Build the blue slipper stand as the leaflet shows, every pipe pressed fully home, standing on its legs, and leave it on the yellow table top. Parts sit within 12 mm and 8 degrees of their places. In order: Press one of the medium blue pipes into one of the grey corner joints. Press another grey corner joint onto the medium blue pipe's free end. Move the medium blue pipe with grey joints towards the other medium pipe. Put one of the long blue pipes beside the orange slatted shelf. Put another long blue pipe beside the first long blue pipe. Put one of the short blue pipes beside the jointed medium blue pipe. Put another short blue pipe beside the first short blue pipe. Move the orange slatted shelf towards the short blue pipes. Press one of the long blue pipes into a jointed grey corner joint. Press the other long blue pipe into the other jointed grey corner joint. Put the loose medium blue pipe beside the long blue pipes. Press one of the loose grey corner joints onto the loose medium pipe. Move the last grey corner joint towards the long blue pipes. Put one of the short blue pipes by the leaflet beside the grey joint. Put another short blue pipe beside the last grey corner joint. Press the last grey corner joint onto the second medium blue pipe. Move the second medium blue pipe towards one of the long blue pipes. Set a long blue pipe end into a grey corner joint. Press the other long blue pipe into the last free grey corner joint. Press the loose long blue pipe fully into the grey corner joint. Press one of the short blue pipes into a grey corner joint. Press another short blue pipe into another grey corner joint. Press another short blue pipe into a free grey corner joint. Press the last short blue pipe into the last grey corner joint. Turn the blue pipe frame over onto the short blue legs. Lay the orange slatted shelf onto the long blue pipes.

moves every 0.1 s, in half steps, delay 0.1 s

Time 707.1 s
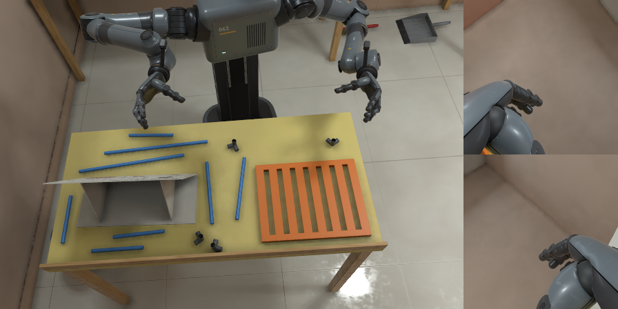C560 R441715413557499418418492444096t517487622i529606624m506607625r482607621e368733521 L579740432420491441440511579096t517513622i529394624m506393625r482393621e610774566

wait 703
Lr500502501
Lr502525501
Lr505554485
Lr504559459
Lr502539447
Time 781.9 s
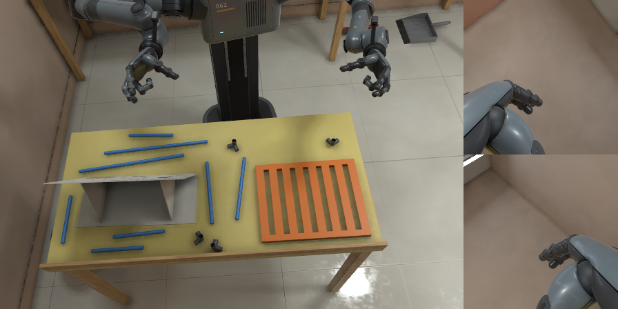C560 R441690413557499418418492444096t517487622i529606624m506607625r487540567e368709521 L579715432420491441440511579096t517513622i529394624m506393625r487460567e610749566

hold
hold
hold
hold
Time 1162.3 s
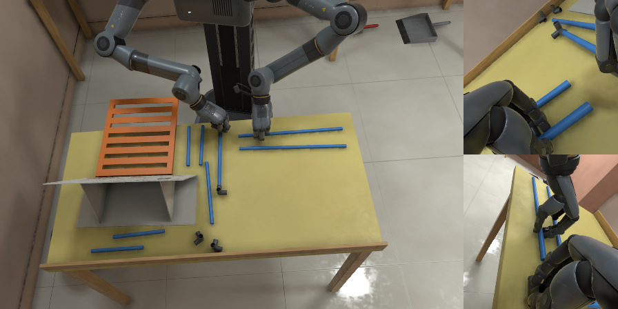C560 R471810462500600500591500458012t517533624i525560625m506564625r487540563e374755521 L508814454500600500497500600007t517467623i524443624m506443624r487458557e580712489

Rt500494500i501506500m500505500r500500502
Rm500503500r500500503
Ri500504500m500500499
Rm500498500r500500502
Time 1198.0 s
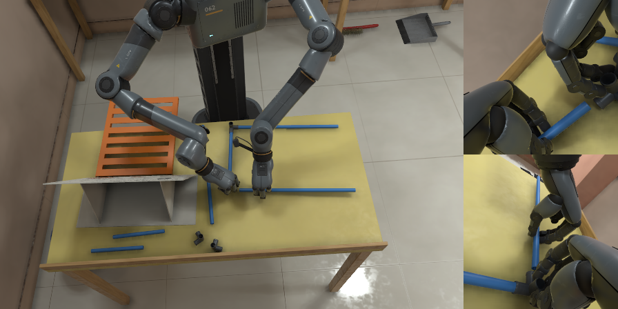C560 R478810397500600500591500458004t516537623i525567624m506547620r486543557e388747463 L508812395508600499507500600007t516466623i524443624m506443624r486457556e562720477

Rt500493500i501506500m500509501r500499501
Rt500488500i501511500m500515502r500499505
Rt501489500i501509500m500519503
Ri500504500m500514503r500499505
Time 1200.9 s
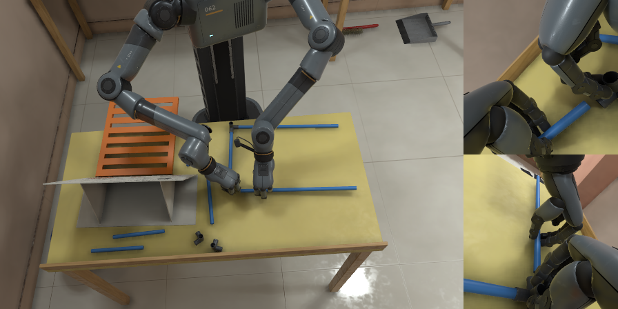C560 R480810398500600500591500458010t517532623i525558625m506558624r487540566e389747462 L509812395508600499507500600007t516466623i524442624m506443624r486457556e563720477

Rt502518494
Ri499492497m500492497r500500497
R500500500i499491497r500500497
Rt502517494
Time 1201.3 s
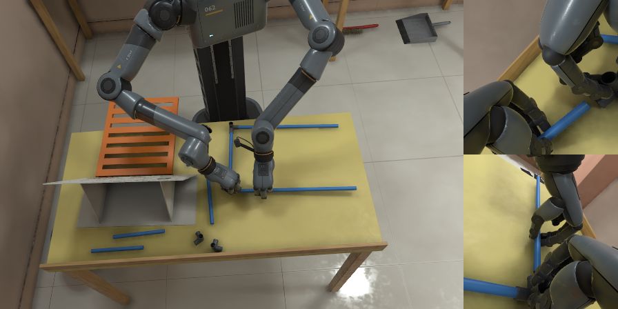C560 R480810398500600500591500458008t517534623i525558625m506559625r487540562e389747462 L509812395508600499507500600007t516466623i524442624m506443624r486457556e563720477

Rm500491496r500500497
Rt502518494
Ri499490497r500501497
L500500506500498500500
R500502500 L500500508500496500500
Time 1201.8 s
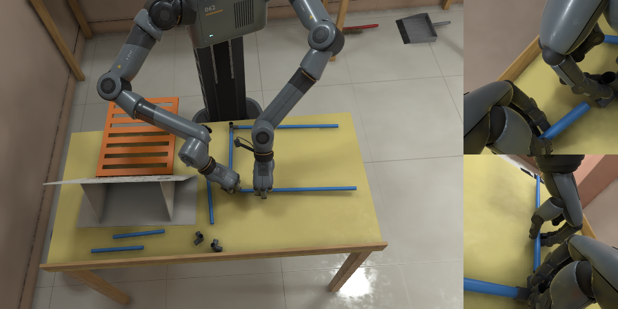C560 R480810398500600500591500458008t517534623i524558625m506558625r487541558e389747462 L509812395508600499507500600007t516466623i524442624m506443624r486457556e563720477

Rr500501499 L501500511500494500500
R500504500 L501500514500494500500
L498500511500496500500
L496502504
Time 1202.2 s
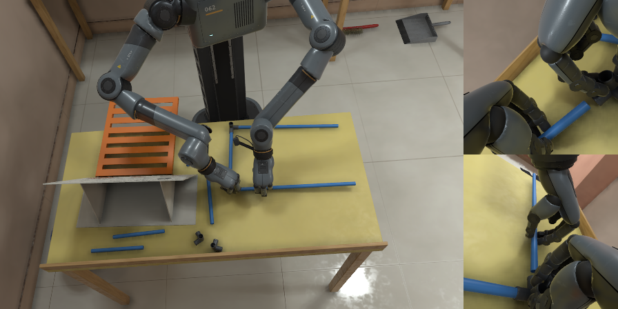C560 R480810398501600500591499458008t517533623i524558625m506558624r487542557e389747462 L509812398508600499503500600007t516466623i524442624m506443624r486457556e564720477

hold
hold
hold
L497496500501500496500
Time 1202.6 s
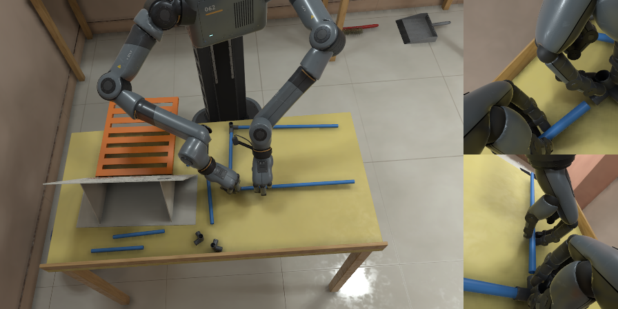C560 R480810398501600500591499458008t517533623i524558625m506558624r487542557e389747462 L508812398508600499502500600007t516466623i524442624m506443624r486457556e564720477

L496494499501500490500
L491492498499502483500
L489492498499502480500e468486488
L490492499499502483500e467484486
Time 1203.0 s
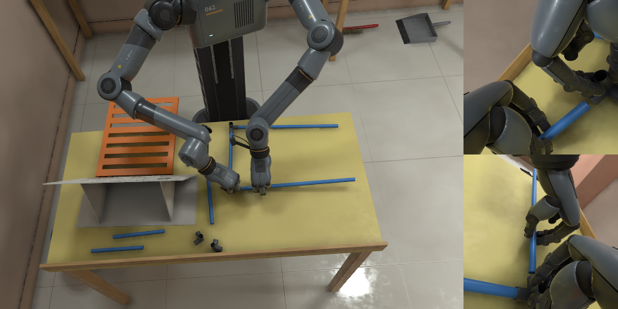C560 R480810398501600500591499458008t517533623i524558625m506558624r487542557e389748462 L507811398516599499503500600007t516466623i524442624m506443624r486457556e559718475

L494494497501500487500e477490493
L496496499501500493500
L494498500
L496500499
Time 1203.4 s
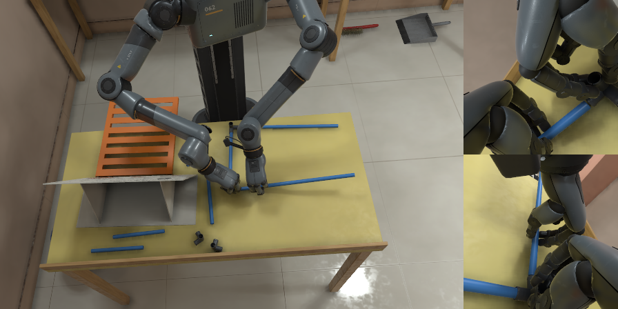C560 R480810398501600500591499458008t517533623i524558625m506558624r487542557e389747462 L506810398524597499504500600007t516466623i524442624m506443624r486457556e556717474

L496500499
L497498500
L497496500
L500498500499500501500
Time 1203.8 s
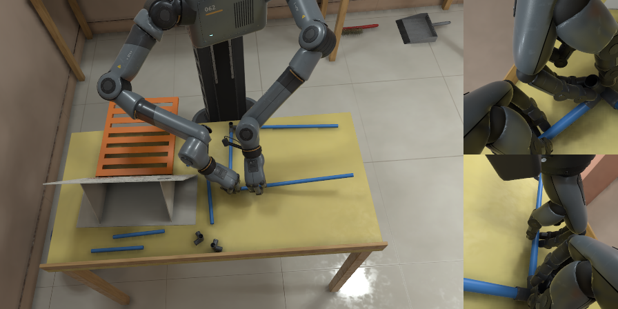C560 R480810398501600500591499458008t517533623i524558625m506558624r487542557e389747462 L505809398524597499504500600007t516466623i524442624m506443624r486457556e555717474

L500500500499500504500
L503506500501500514500t502482494m500510495
L503514500501500520500
L501516499501500520500
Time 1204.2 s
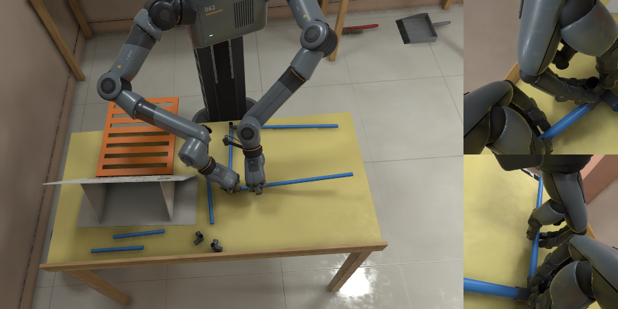C560 R480810398501600500591499458008t517533623i524558625m506558624r487542557e389747462 L505810398517598499504500600007t516466623i524442624m506443624r486457556e559719475

Rt503519493i499491496r500501499 L499512499501500514500
L493508499500500508500
L492506500499500507500
L496506502499500513500
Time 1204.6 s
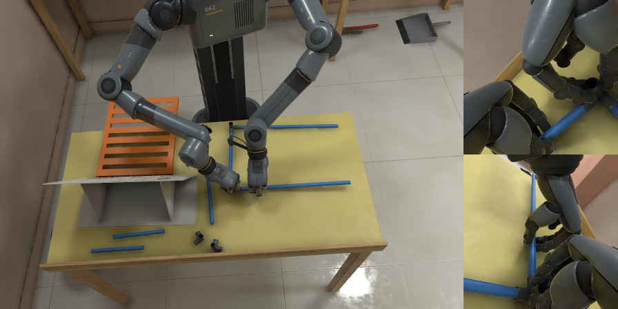C560 R480810398501600500591499458008t517533623i524558624m506558624r486543556e389747462 L504812397508600500504500600007t516466623i524443624m506443624r486457556e561721476

L501508501501500517500
L504506498501500511500
R500504500
hold
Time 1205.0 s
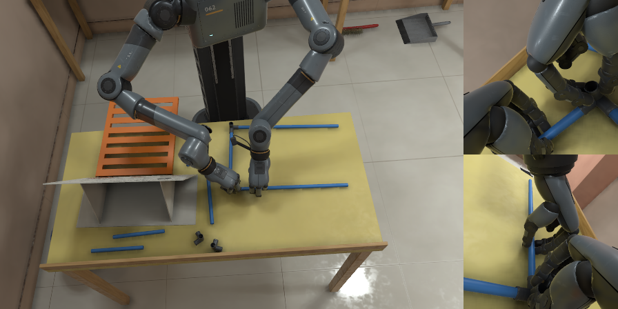C560 R480810398500600500591500458008t517533623i524558624m506558624r486543556e389747462 L503813397499600500504500600007t516466624i524443624m506443624r486457556e563723478

hold
Rt504527489i499487495m500487494 L500502500t504473489i499513495m500513493
R500506500t504529487i499486494m500486493 L497502500500502500500t504471488i499515494
R500508500t504530487 L494500497t504470487m500514492
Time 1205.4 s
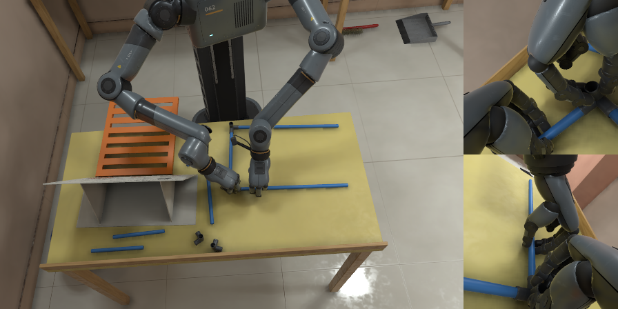C560 R480810398501600500591499458008t517534623i524557624m506558624r486543556e389748462 L503813398499600500504500600006t516466623i524443624m506443624r486457556e563723478

R500510500 L491500498500504500500
R501510501 L490500499
Ri499487495 L490500499
R504510501t505530487 L489500498e488494495
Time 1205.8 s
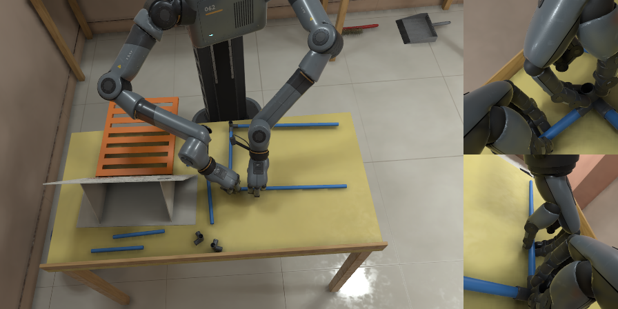C560 R480810398501600500591499458007t516534623i524557624m506558624r486543556e390748462 L502813397500600500506500600006t516465623i524443624m506443624r486457556e562723477

L484500499
R504510501
L483500501
hold
